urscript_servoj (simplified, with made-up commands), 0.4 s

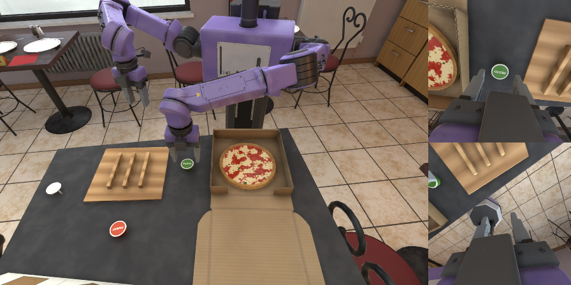R joints 170 64 25 122 85 106 -172, 398 -310 1011, 1 0 -100, -3 -100 0, 48. L joints 107 -6 71 63 -36 -96 107, 514 -99 907, 0 0 -100, 25 -97 0, 64. Torso joints 673. Base. Camera 931 131 1455, -66 -21 -72, -28 96 -3
right: servoj([2.9601, 1.1246, 0.4448, 2.1259, 1.4804, 1.8486, -3.0103])
right: rq_move(126)
left: servoj([1.8636, -0.1075, 1.2361, 1.0993, -0.6333, -1.6698, 1.8713])
left: rq_move(82)
set_torso([0.673])
set_base([0.000, 0.000, 0.0000])

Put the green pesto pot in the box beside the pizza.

right: servoj([2.9598, 1.1264, 0.4438, 2.1281, 1.4790, 1.8471, -3.0082])
left: servoj([1.8026, -0.1103, 1.2182, 1.1047, -0.7051, -1.6111, 1.8581])
set_torso([0.674])
set_base([0.000, 0.000, -0.0001])
